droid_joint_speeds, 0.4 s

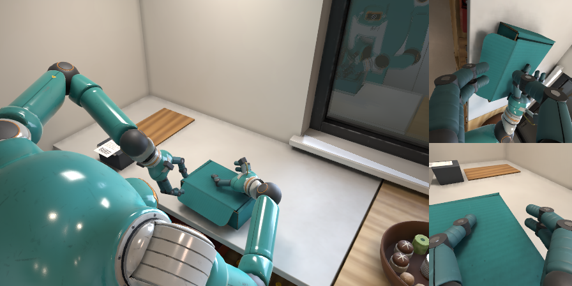R joints 38 13 -12 80 74 -53 29, 578 10 89, 42 86 -31, 91 -42 6, 75, tips 0 -46 145, 12 46 146, -12 46 146. L joints 93 55 -93 135 42 -68 -60, 412 72 130, 51 -21 -83, 86 18 48, 35, tips 0 27 145, 12 -25 147, -12 -25 147. Torso joints 476. Base. Camera -226 -480 847, 69 46 -56, 56 -83 1

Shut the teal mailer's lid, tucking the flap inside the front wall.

[0.10, 0.03, -0.01, -0.01, -0.09, -0.12, 0.39, 0.34, 0.000, -0.003, 0.000, 0.000, 0.000, 0.000, 0.000, 0.000, 0.000, -0.23, -0.24, 0.26, 0.06, 0.03, -0.55, 1.17, 0.71, 0.000, 0.000, 0.000, 0.000, 0.000, 0.000, 0.000, 0.000, 0.000, -0.001, 0.000, 0.000, 0.000]
